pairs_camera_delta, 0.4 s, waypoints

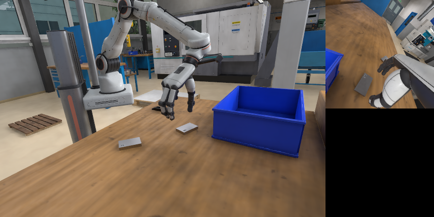R 73 11 746, 5 94 34, -80 24 -55, 88, tips 22 12 177, 33 121 178, 9 122 178, -14 57 94, -30 55 84. Camera 346, -7 -94 -34

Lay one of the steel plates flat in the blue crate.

position x=+27 y=+54 z=-8 rotation rx=-0.1 ry=+0.4 rz=+0.5 grip=+1 thumb thumb_x=+0 thumb_y=+0 thumb_z=+0 index index_x=+0 index_y=+0 index_z=+0 middle middle_x=+0 middle_y=+0 middle_z=+0 ring ring_x=+0 ring_y=+0 ring_z=-1 little little_x=+0 little_y=+0 little_z=+0
